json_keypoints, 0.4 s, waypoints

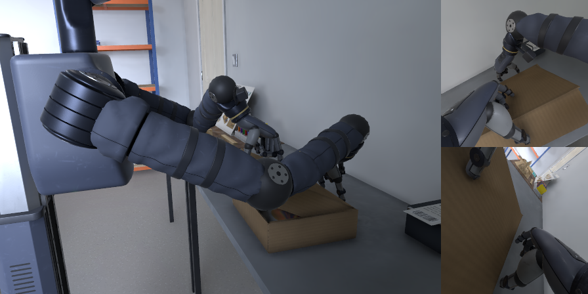R 659 -25 65, 17 0 -98, 2 100 0, 56, tips 15 -2 125, 15 96 126, 6 43 74, -10 41 66, -21 39 60. L 461 -16 160, -9 -24 -97, -100 2 9, 61, tips 15 7 124, 15 -95 126, 7 -43 74, -10 -40 66, -21 -39 60. Base. Camera 136 -804 433, 25 94 -25, 96 -27 -4
{"right": {"points": [637.8, -24.7, 183.5, 657.9, -63.1, 65.3, 659.6, 13.3, 65.5], "thumb": [14.7, -1.9, 124.6], "index": [14.6, 95.6, 125.6], "middle": [6.1, 43.4, 74.1], "ring": [-9.6, 40.6, 65.5], "little": [-21.3, 39.3, 59.6]}, "left": {"points": [471.6, 12.7, 275.8, 420.8, -15.9, 163.4, 501.2, -17.1, 156.3], "thumb": [14.6, 6.7, 124.3], "index": [15.3, -94.7, 126.4], "middle": [6.7, -43.3, 74.3], "ring": [-9.8, -39.8, 66.3], "little": [-21.3, -39.5, 59.8]}, "base": [0.0, 0.0, 0.000]}

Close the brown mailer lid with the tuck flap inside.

{"right": {"points": [631.0, -24.5, 183.9, 651.1, -62.7, 65.7, 652.8, 13.3, 65.8], "thumb": [14.8, -1.9, 124.7], "index": [14.7, 95.5, 125.6], "middle": [6.0, 43.5, 73.5], "ring": [-9.6, 40.6, 65.3], "little": [-20.9, 39.3, 59.0]}, "left": {"points": [466.5, 12.4, 273.7, 422.4, -15.4, 159.9, 493.9, -17.5, 155.2], "thumb": [15.1, -0.7, 125.9], "index": [15.0, -90.0, 126.5], "middle": [6.7, -43.4, 70.1], "ring": [-9.8, -40.3, 62.7], "little": [-21.3, -39.5, 57.2]}}
